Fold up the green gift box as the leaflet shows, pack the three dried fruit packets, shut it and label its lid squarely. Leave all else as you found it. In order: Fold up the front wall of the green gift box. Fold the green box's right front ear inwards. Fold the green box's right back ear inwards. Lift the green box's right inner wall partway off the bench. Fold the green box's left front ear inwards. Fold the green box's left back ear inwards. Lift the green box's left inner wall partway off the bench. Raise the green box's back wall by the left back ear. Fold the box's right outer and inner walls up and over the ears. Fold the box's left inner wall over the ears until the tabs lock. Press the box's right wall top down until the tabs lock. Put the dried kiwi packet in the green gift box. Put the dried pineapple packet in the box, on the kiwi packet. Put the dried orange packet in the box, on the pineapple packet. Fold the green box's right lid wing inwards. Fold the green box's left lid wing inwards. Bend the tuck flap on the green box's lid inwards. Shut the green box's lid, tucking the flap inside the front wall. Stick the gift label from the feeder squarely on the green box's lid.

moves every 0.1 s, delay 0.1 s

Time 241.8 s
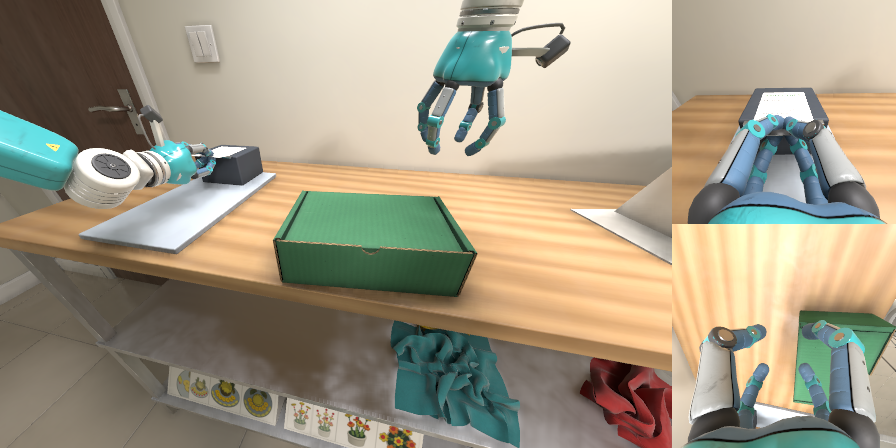C532 R544518340502599514422510438055t500466623i535500623m500534623r465500623e592459279 L427534383521509597570429491001t500506624i507500624m500491623r491500624e377481291 E512532

L500497499i480500486
L500492499
L500484500m500517489
L501476500
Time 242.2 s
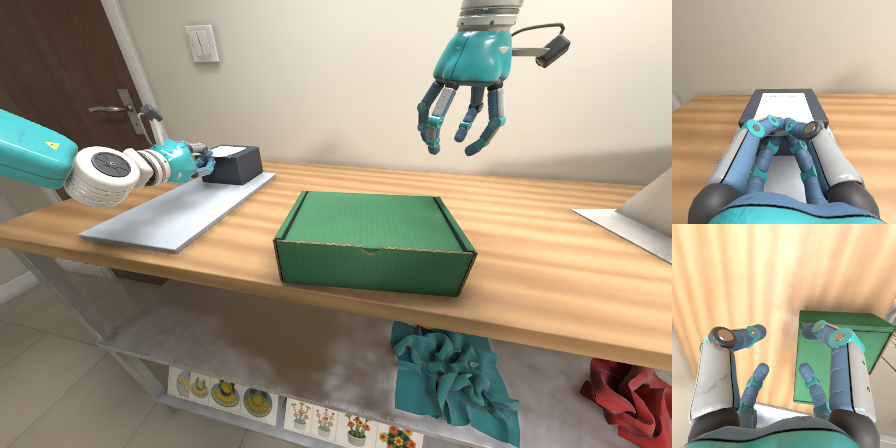C532 R544518340502599514423510438055t500466623i535500623m500534623r465500623e592459279 L427532383521509597570429491000t500505624i506500623m500493622r493500622e376479291 E512532

L503471499
L509472490
L516474480
L524476473501499500500
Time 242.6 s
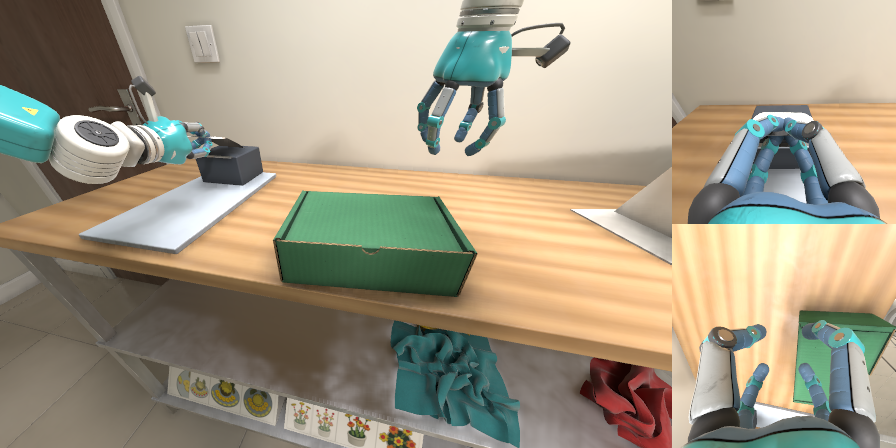C532 R544518340502599514423510438055t500466623i535500623m500534623r465500623e592459279 L429521380522509597570429491000t500505624i506500623m500493622r493500622e374472289 E512532

L531479469t500483490r516501490e504491504
L539487469500499500500e511496511
L544496471500498500500
L546501472
